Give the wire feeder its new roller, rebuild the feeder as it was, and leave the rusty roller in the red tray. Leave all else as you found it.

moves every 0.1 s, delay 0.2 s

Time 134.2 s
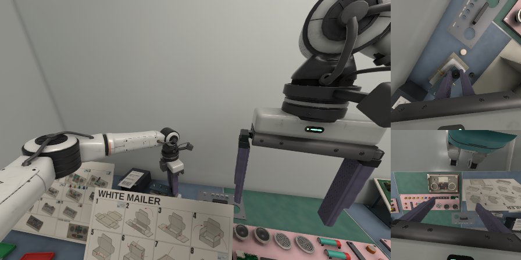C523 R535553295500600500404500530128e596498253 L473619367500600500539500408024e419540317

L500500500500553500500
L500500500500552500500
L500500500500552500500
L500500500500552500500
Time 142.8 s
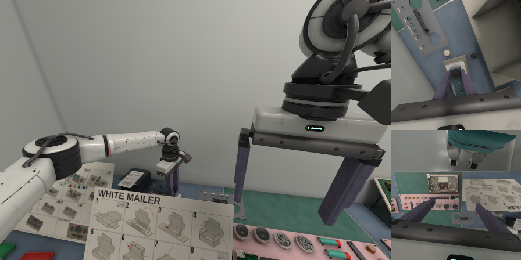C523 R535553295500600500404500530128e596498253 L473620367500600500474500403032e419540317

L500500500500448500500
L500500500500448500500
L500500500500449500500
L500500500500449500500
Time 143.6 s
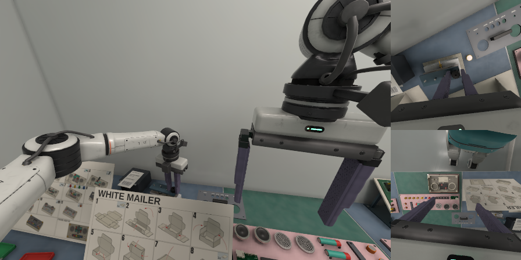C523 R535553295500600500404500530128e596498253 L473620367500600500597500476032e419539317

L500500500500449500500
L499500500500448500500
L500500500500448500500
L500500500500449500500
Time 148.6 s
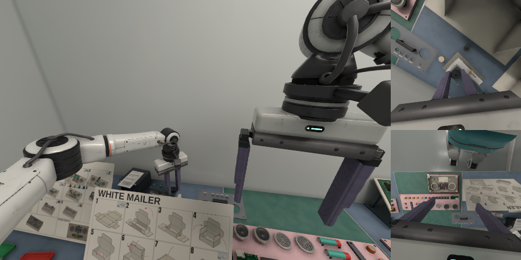C523 R535553295500600500404500530128e596498253 L473620367500600500430500429032e419541317

L500500500500449499500
L500500500500449500500
L500500500500449500500
L500500500500449500500
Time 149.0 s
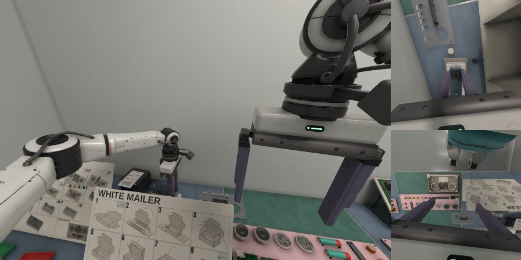C523 R535553295500600500404500530128e596498253 L473620367500600500500500400032e419540317

L500500500500449500500
L500500500500449500500
L500500500500449500500e501494500
L500500500500449500500
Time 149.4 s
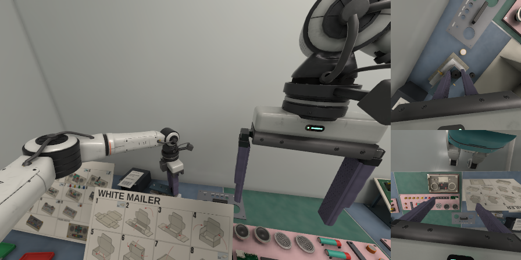C523 R535553295500600500404500530128e596498253 L473620367500600500570500429032e419540317

L500499500500449500500
L500500500500449500500
L500500500500449501500
L500500500500449501500
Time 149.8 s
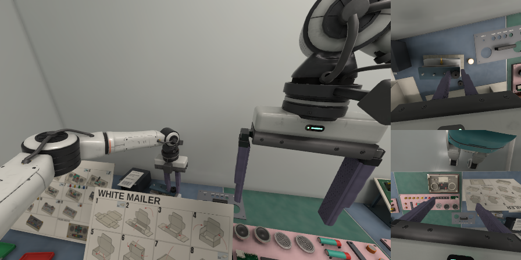C523 R535553295500600500404500530128e596498253 L473619367501600500600499499032e419538317

L500500500500449500500
L500500500500449500500
L499500500500449500500
L500500500500453500468
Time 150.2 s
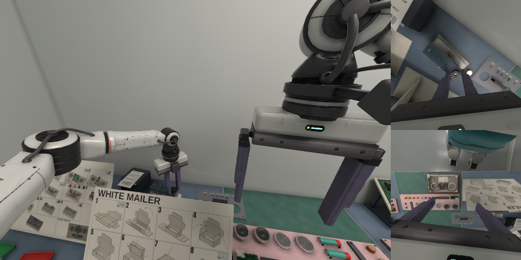C523 R535553295500600500404500530128e596498253 L473619367500600500572500570032e419537317

L500500500500471500500
L500500500500490500500
hold
L500500500
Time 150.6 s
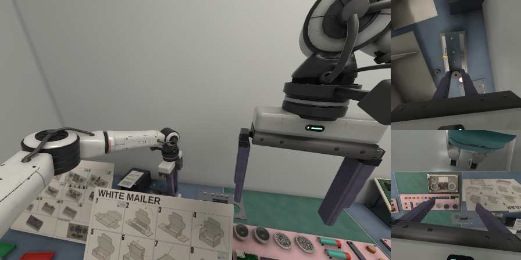C523 R535553295500600500404500530128e596498253 L473620367500600500524500597025e419537317

hold
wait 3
L500500500500522500500e501497500
L500500500500544500500
L500500500500550500500
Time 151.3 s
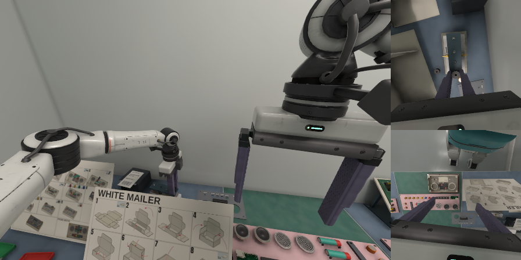C523 R535553295500600500404500530128e596498253 L473620367500600500529500596025e419537317

L500500500500551500500
L500500500500551500500
L500500500500551500500
L500500500500551500500
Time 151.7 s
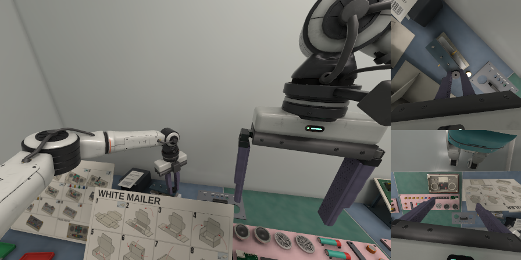C523 R535553295500600500404500530128e596498253 L473620367500600500587500549025e419538317

L500500500500551500500
L500500500500552500500
L500500500500552500500
L500500500500551500500e500500500
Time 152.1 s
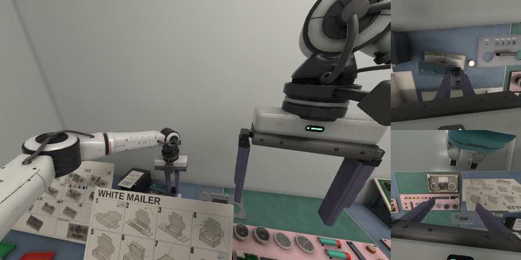C523 R535553295500600500404500530128e596498253 L473620367500600500596500473025e419539317

L500500500500551500500
L500500500500551500500
L500500500500551500500
L500500500500552500500
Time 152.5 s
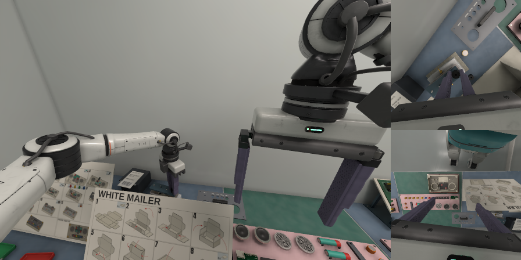C523 R535554295500600500404500529128e596498253 L473620367500600500549500413025e419541317

L500500500500552500500
L500500500500551500500
Re500500499 L500500500500551500500e500498500
L500500500500551500500
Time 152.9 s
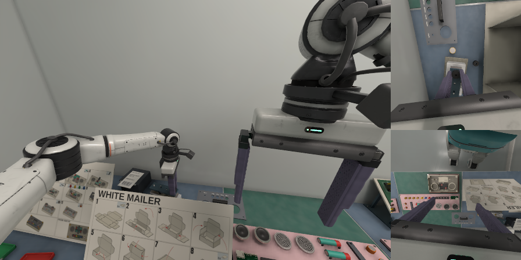C523 R535554295500600500404500530128e596498253 L473620367500600500473500404025e418542317

L500500500500549500500
L500500500500536500500
L500500500500522500500
L500500500500517500500
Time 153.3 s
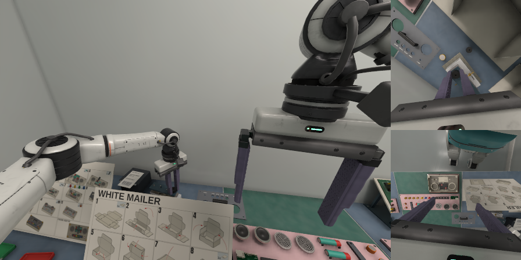C523 R535553295500600500404500530128e596498253 L473620367500600500416500446025e418541317

L500500500500516500500
L500500500500515500500
L500500500500515500500
L500500500500511500500
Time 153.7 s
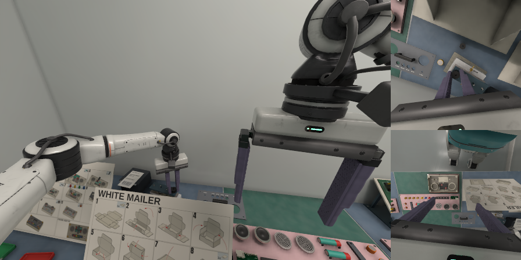C523 R535553295500600500404500530128e596498253 L473620367500600500405500469025e418542317

L500500500500507500500
L500500500500506500500
L500500500500505500500
L500500500500505500500
